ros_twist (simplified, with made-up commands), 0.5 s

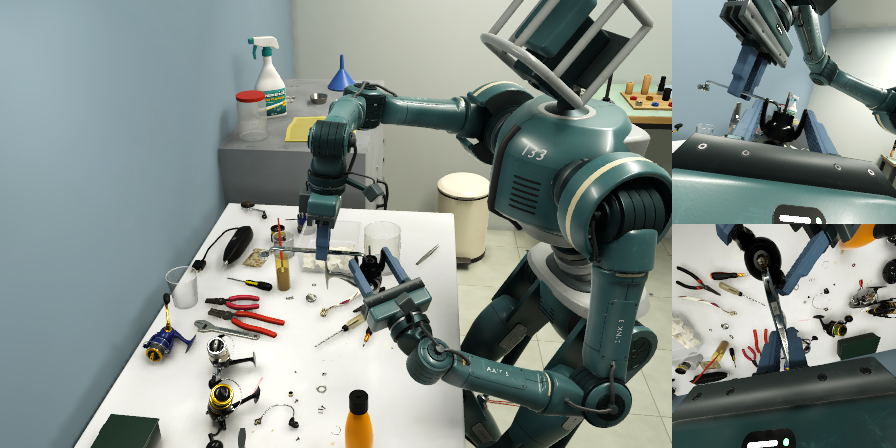R 506 39 1024, 10 4 -99, 36 93 7, 11. L 426 71 1008, 22 -87 43, -97 -20 9, 56. Base. Camera 691 967 1609, -19 -85 -49, -97 23 -2

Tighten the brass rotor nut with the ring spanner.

right_twist: {linear: {x: -0.017, y: -0.033, z: -0.004}, angular: {x: 0.00, y: 0.03, z: -0.44}}
right_gripper: {position: 0.000}
left_twist: {linear: {x: 0.000, y: 0.000, z: 0.000}, angular: {x: 0.00, y: 0.00, z: 0.00}}
left_gripper: {position: 0.046}
cmd_vel: {linear: {x: 0.000, y: 0.000}, angular: {z: 0.000}}
